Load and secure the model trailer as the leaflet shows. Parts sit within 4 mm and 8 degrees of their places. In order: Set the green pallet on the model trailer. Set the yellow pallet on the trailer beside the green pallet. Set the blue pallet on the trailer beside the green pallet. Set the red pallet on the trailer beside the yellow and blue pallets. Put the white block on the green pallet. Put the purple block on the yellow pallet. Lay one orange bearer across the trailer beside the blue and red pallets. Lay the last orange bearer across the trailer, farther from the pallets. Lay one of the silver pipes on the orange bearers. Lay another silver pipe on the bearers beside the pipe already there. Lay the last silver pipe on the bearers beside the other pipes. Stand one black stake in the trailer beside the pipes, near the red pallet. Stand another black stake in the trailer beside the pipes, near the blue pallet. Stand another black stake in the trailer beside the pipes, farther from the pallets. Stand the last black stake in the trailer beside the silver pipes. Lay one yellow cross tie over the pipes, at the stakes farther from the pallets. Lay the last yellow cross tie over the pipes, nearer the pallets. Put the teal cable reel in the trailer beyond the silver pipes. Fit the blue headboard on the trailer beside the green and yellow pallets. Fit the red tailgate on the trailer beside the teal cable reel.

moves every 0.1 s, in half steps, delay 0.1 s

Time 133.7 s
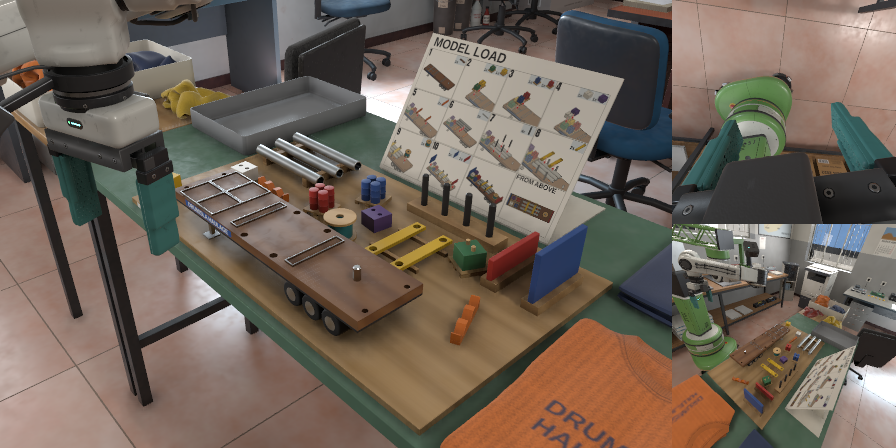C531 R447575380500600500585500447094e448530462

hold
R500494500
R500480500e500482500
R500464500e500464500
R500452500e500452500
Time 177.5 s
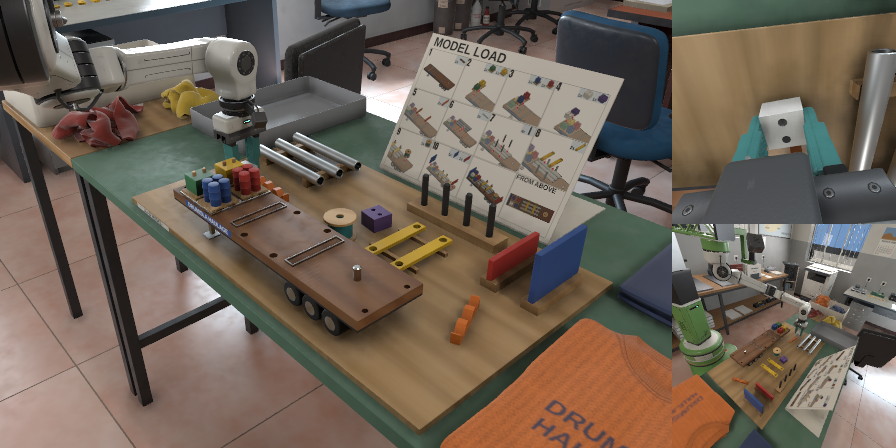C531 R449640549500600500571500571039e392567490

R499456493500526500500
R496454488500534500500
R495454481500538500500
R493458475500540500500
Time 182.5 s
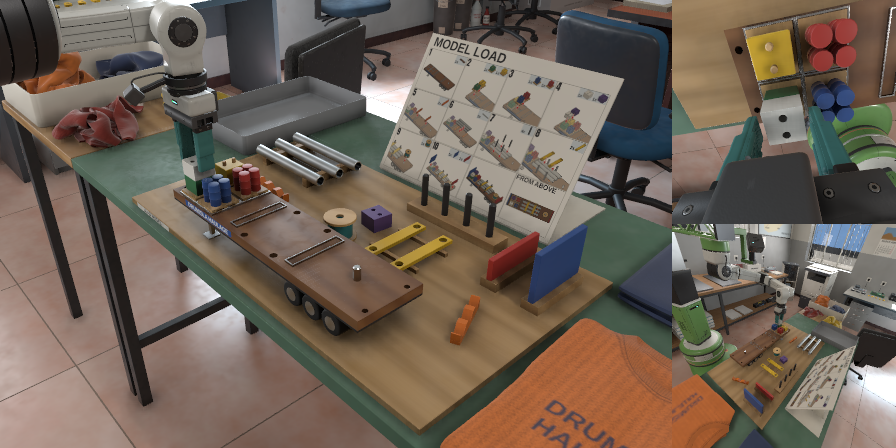C531 R436614504500600500564500423050e358554477

R534470496500502500500
R562484495500504500508
R587500494500504500500e574502547
R600514493500504500500e588508548
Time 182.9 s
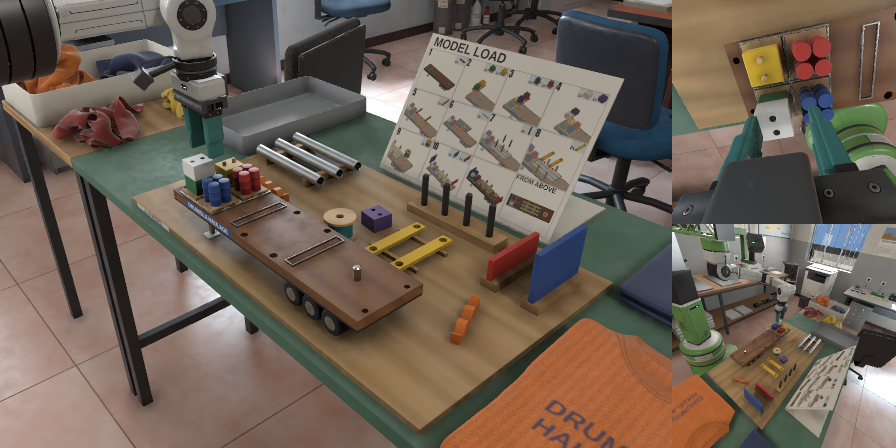C531 R446609503500600500563500422050e368553484

R604522492500504500500e592510543
R604524492500506500500
R603524491500506500500
R603526491501504498500
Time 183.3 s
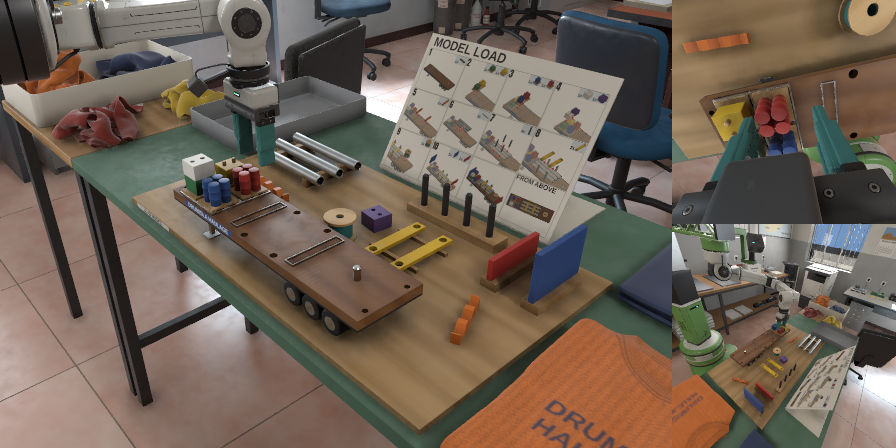C531 R468614502499600500560500420058e389556493

R604528492501504498500
R604528492501506498500e600508514
R602530493500506500500
R597534494500504500500
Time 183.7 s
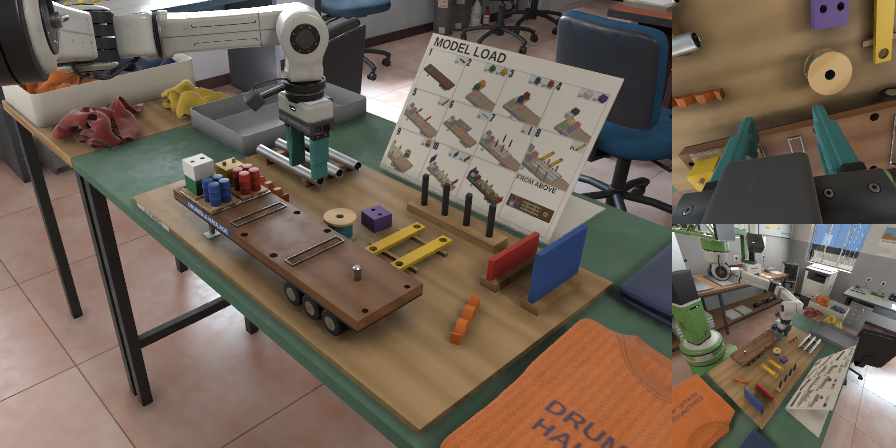C531 R490620500500600500557500418058e411559495

R596540491501504498500
R585544493503506499500
R569546495
R546542497501502498500
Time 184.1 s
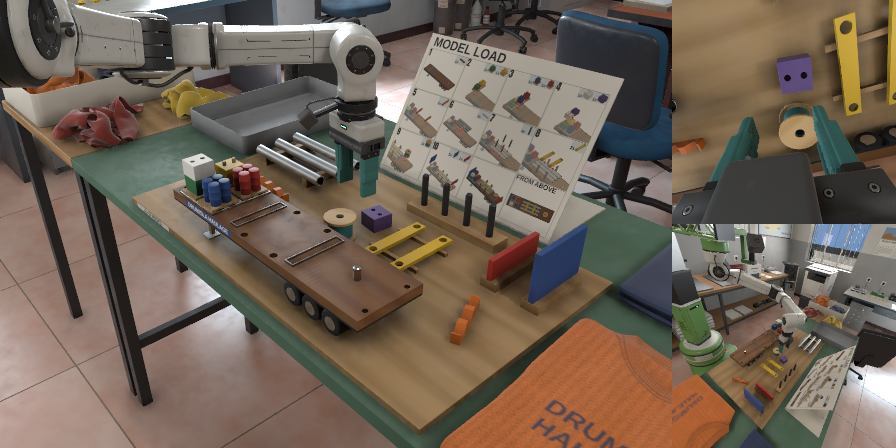C531 R509629499499600500554500416058e429563493

R526534500501502498500e525510491
R510524502e510504496
hold
hold
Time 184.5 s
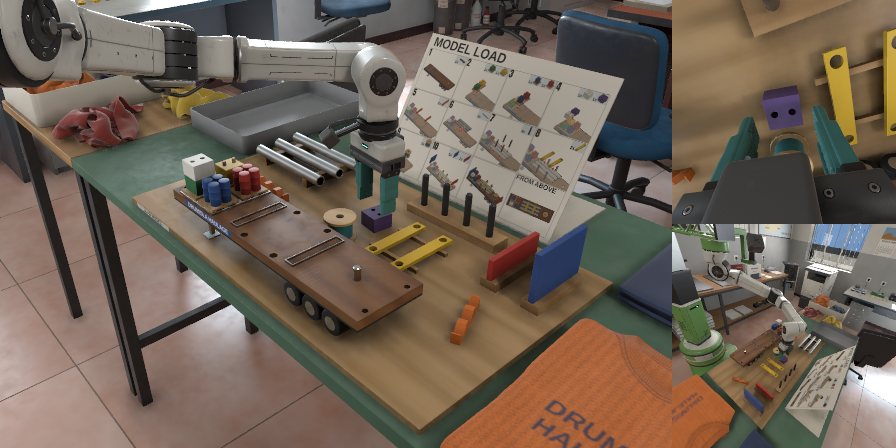C531 R514635499500600500553500415058e433564491

hold
R500512500
R502526501
R502534501500502500500
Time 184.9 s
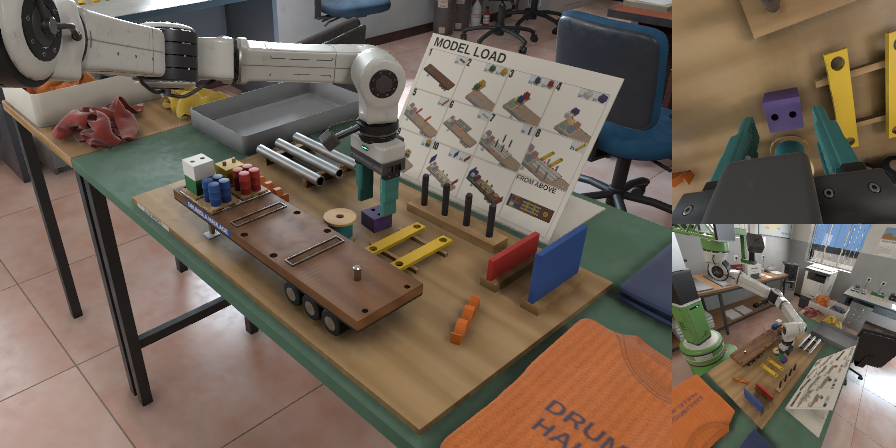C531 R515637499500600500553500415058e433566491

R500530500
R498520499
hold
hold
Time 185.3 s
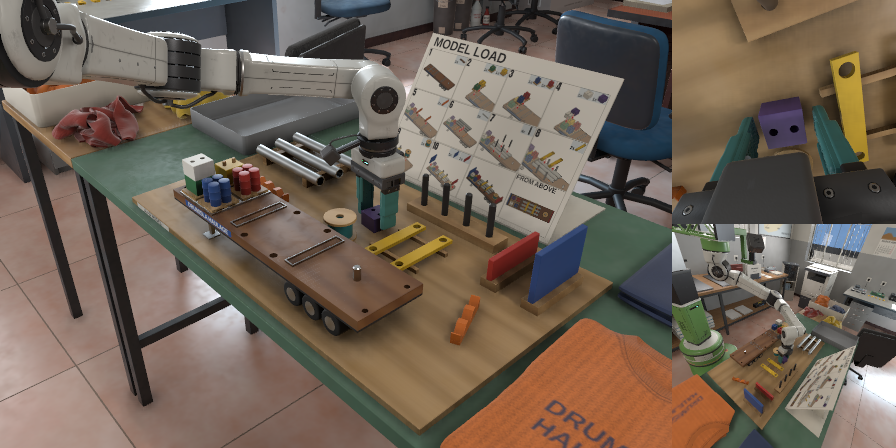C531 R515642499500600500553500415058e434568490

R500498500500500500460
R500498500500500500460
R500498500500500500460
hold
R500500500500500500460
R500500500500500500460
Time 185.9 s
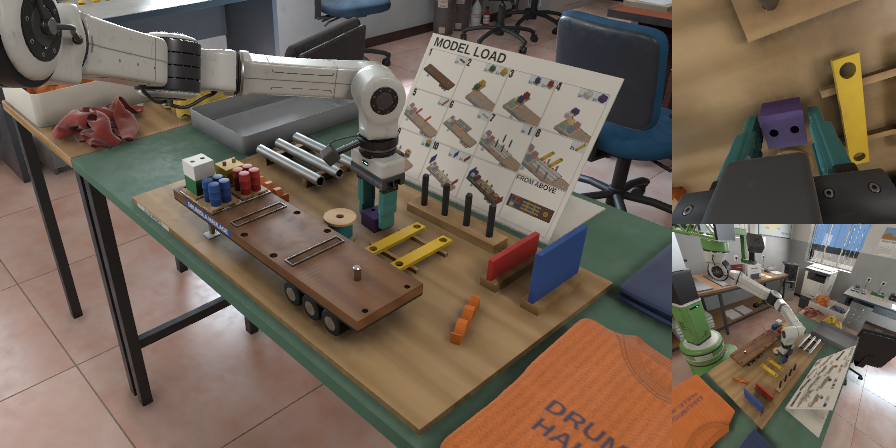C531 R515642499500600500553500415041e434568490

R500500500500500500490
R500500500500500500490
R500496500500500500490
R500482500
R498464499500502500500
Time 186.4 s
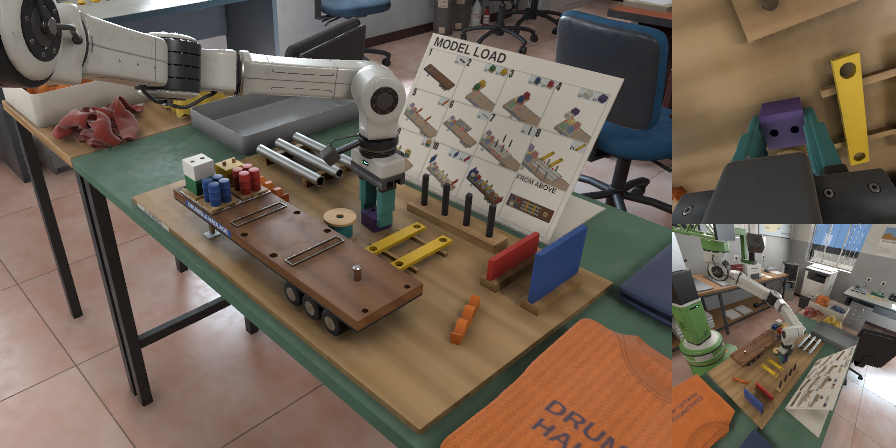C531 R515642499500600500553500415040e434568490

R493450501500514500500
R484442502500526500500e480464518
R469440507500534500500
R455444510500538500500
